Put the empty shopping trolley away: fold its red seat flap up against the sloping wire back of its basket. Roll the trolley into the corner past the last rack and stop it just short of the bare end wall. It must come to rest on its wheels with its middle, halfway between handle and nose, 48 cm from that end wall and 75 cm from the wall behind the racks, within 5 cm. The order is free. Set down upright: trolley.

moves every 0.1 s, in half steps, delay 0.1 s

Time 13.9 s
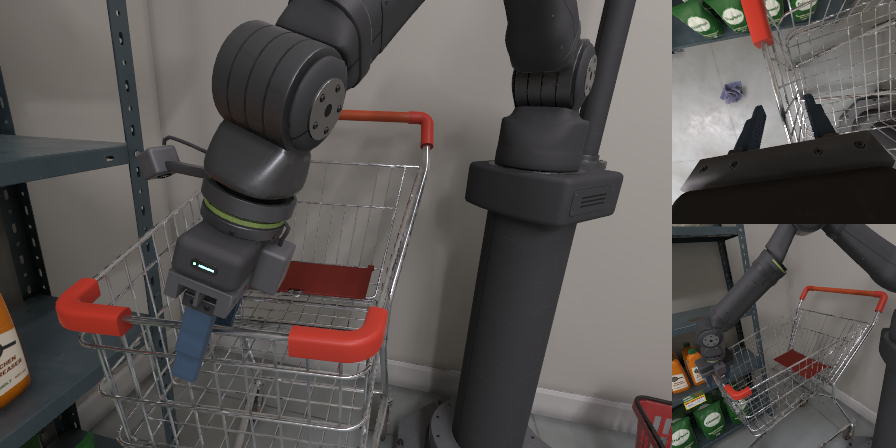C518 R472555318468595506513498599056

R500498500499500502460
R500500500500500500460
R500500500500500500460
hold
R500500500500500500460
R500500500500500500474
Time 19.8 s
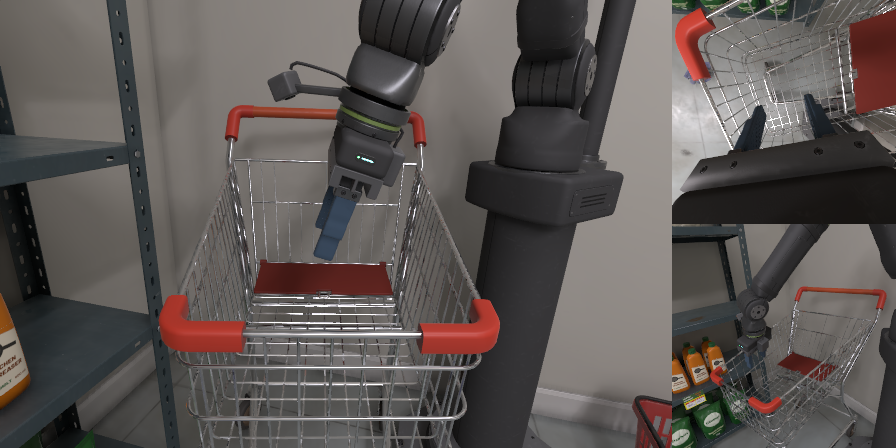C518 R496539350471594516496482598056

R469542594521504494500
R472548589522504495500
R474554585524502496500
R477558578525502494500
R478566576526504493500
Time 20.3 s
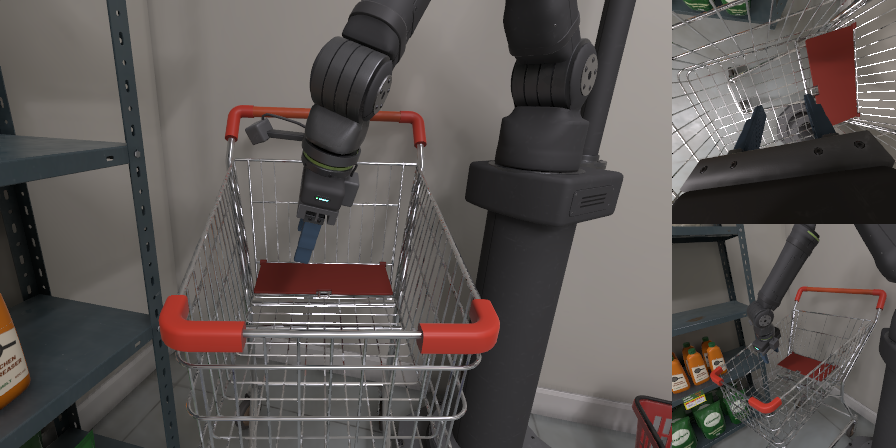C518 R488552375477590536497462593056

R484570570526504493500
R489570559523504494500
R492562543518504495500
R497548530515502496500
R499530520511500496500
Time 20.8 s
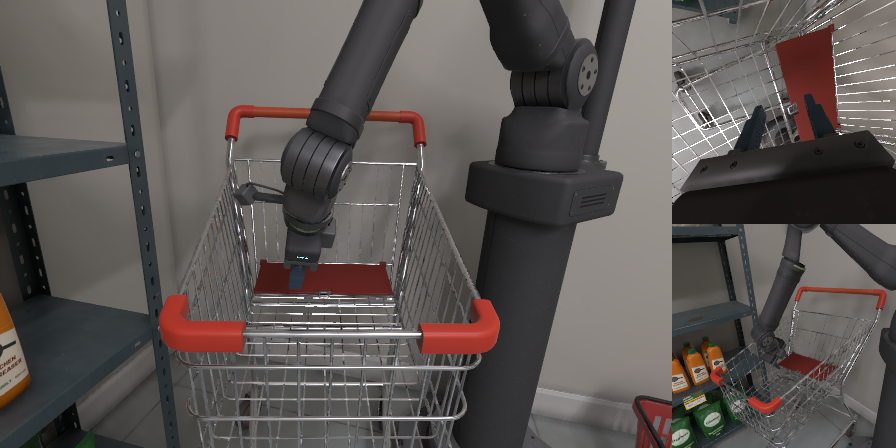C518 R485570391485582555497444583056

R498516508505500498500
R501506503
hold
R500500500
hold
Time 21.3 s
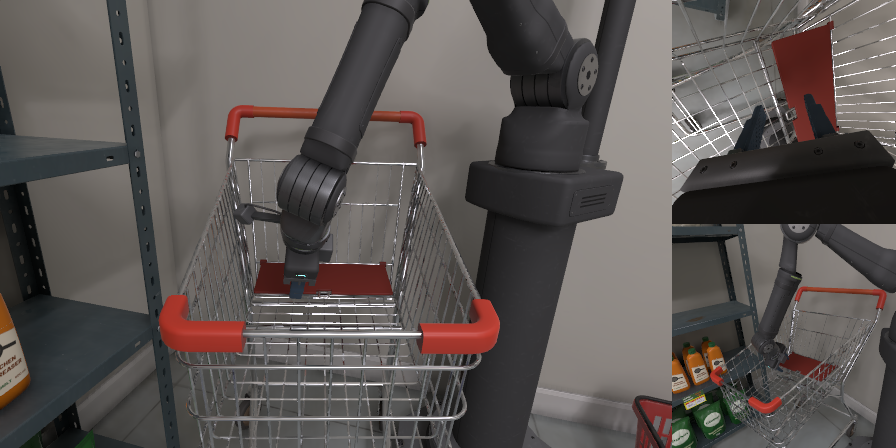C518 R485573393486580558497441581056

hold
R499502502
R497506505502500501500
R497520516511500501500
R496534527517498502500
R494544539520498501500
R494544548520500501500
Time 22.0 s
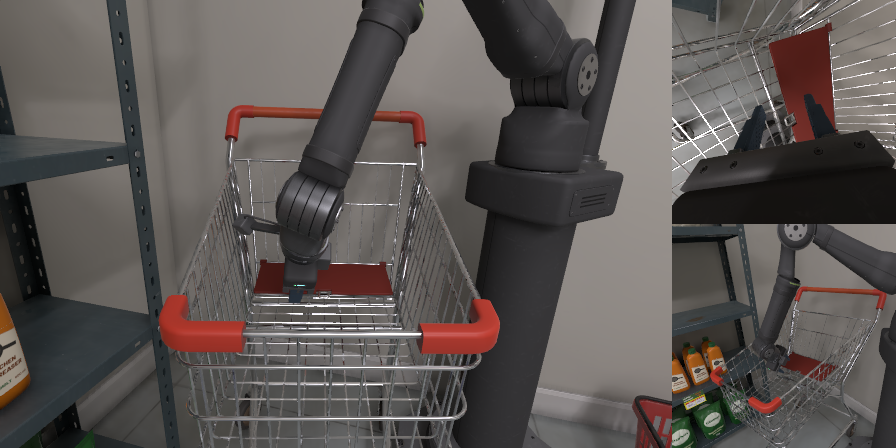C518 R484578397485576563497435576056

R497538547515500501500
R498528541508498502500
R497514534
R498504526502500501500
R501490516
